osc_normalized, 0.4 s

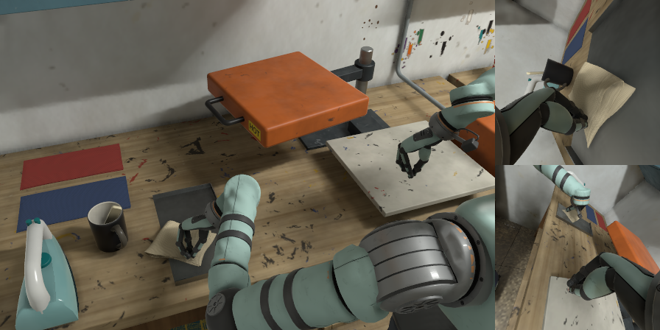R 386 -44 178, -6 -9 -99, 57 82 -11, 0, tips 9 36 104, 18 40 105, 3 43 105. L 456 459 20, -24 26 -94, -54 -84 -9, 0, tips 12 -35 104, 18 -42 105, 4 -42 105. Camera -271 556 832, 75 -24 -61, -32 -95 -1

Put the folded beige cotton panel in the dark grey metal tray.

[0.000, 0.000, 0.000, 0.000, 0.000, 0.000, 1.00, 0.000, 0.000, 0.000, 0.000, 0.000, 0.000, 0.000, 0.000, 0.000, 0.039, -0.064, 0.004, 0.000, 0.004, 0.073, 0.99, 0.002, -0.040, -0.014, -0.001, 0.026, -0.007, -0.001, 0.019, -0.008]
